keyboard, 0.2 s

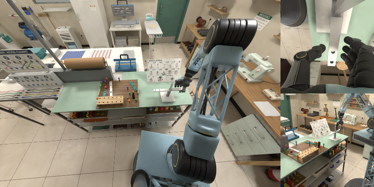R 428 799 629, -3 100 -2, -5 2 100, 53, tips 0 -17 177, 30 58 180, 0 59 179, -30 59 179. Base. Camera 1847, 0 81 59, 100 0 0

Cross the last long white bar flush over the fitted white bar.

> x8 thumb 0 9 -2 index 0 -6 -1 middle 0 -6 0 ring 0 -6 0
